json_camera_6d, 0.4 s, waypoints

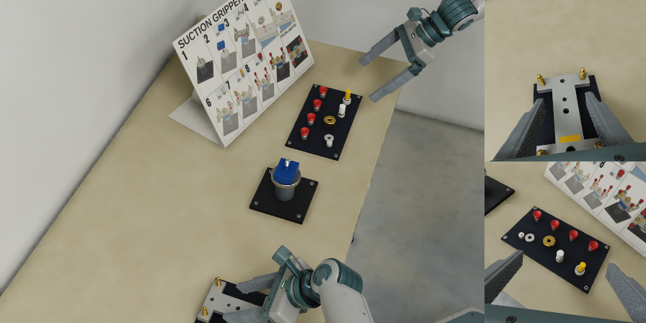R 322 -210 1638, -68 53 51, -7 -74 67, 128. L -9 282 1294, -66 28 70, 36 -69 62, 62. Base. Camera 2062, 1 -67 -75
{"right": {"position": [0.322, -0.210, 1.638], "rotation": [-0.731, -0.420, -0.538, -0.068, -0.740, 0.669], "gripper": 0.128}, "left": {"position": [-0.009, 0.282, 1.294], "rotation": [-0.656, -0.664, -0.359, 0.363, -0.694, 0.622], "gripper": 0.062}, "base": [0.000, 0.000, 0.000]}

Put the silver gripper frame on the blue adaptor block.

{"right": {"position": [0.322, -0.210, 1.638], "rotation": [-0.731, -0.420, -0.538, -0.068, -0.740, 0.670], "gripper": 0.128}, "left": {"position": [-0.008, 0.289, 1.303], "rotation": [-0.652, -0.664, -0.366, 0.355, -0.694, 0.627], "gripper": 0.062}, "base": [0.000, 0.000, 0.000]}
